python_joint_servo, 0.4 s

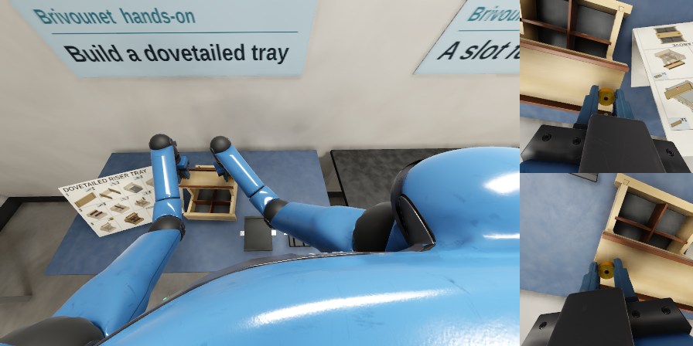R joints -23 27 82 0 -109 -166, 548 -16 212, 0 0 -100, -16 99 0, 24. L joints -3 32 74 0 -106 166, 620 189 217, 0 0 -100, 28 96 0, 26. Torso joints 829. Base. Camera 97 -22 921, 51 -17 -84, -31 -95 0
right.servo_j([-0.406, 0.468, 1.440, -0.005, -1.907, -2.897])
right.gripper.move(0.024)
left.servo_j([-0.048, 0.563, 1.295, 0.003, -1.858, 2.903])
left.gripper.move(0.026)
torso.move(0.829)
base.move(0.000, 0.000, 0.000)

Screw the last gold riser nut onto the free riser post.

right.servo_j([-0.405, 0.470, 1.437, -0.004, -1.907, -2.897])
right.gripper.move(0.000)
left.servo_j([-0.053, 0.573, 1.273, 0.003, -1.850, 2.908])
left.gripper.move(0.000)
